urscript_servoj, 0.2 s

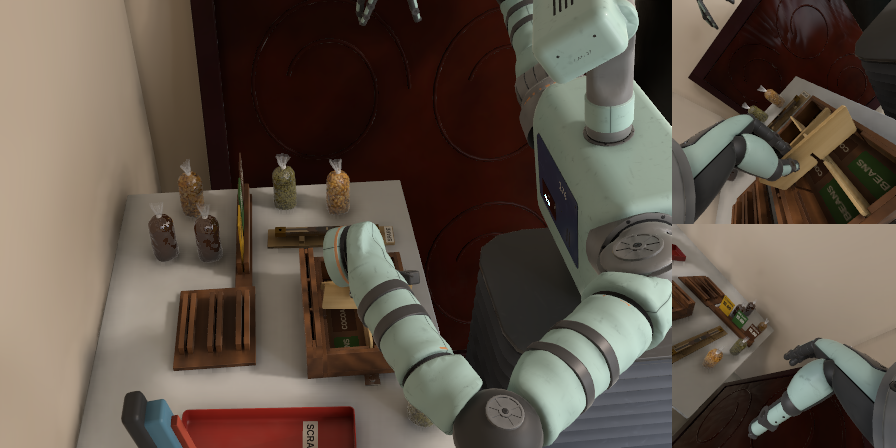R joints -35 94 97 120 146 -119 72, 335 -396 349, 0 0 -100, 100 0 0, 81, tips 13 -10 103, 18 89 104, 3 90 105. L joints 82 61 -59 115 121 -66 -5, 448 55 121, 1 -6 -100, 0 100 -6, 0, tips 13 -31 105, 17 -42 105, 4 -43 106. Torso joints 166. Base. Camera 545 837 923, -7 -76 -65, -100 9 0
servoj([-0.6092, 1.6442, 1.6953, 2.0930, 2.5400, -2.0734, 1.2619]) # right
rq_move(0) # right
set_thumb([0.013, -0.010, 0.103]) # right
set_index([0.018, 0.089, 0.104]) # right
set_middle([0.003, 0.090, 0.105]) # right
servoj([1.4316, 1.0690, -1.0354, 2.0127, 2.1096, -1.1525, -0.0790]) # left
rq_move(255) # left
set_thumb([0.013, -0.031, 0.105]) # left
set_index([0.017, -0.042, 0.105]) # left
set_middle([0.004, -0.043, 0.106]) # left
set_torso([0.166])
set_base([0.000, 0.000, 0.0000])

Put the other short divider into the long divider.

servoj([-0.6092, 1.6440, 1.6943, 2.0926, 2.5391, -2.0725, 1.2608]) # right
servoj([1.4439, 1.0564, -1.0461, 1.9904, 2.1384, -1.1742, -0.0727]) # left
set_thumb([0.014, -0.042, 0.101]) # left
set_index([0.017, -0.035, 0.102]) # left
set_middle([0.004, -0.039, 0.104]) # left
set_base([0.000, 0.000, -0.0003])
